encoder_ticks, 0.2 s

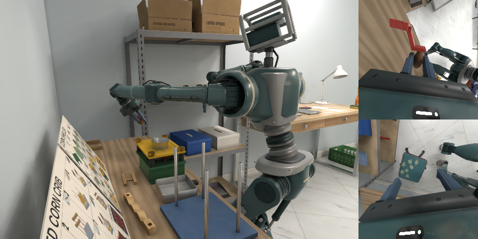R joints 110 32 -106 105 -75 81 144, 433 -105 191, 0 -1 -100, -97 -26 0, 94. L joints 91 37 -94 36 -52 97 -52, 582 306 177, -13 -57 -81, -77 -46 44, 23. Torso joints 375. Base. Camera -488 947 455, 74 -63 -22, -65 -76 -2
3305,2408,839,3239,1199,2971,3690,94,3081,2470,982,2463,1451,3148,1456,23,375,0,0,2048

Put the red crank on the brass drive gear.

3307,2408,840,3239,1200,2972,3690,94,3086,2481,983,2456,1490,3172,1551,0,374,0,0,2048
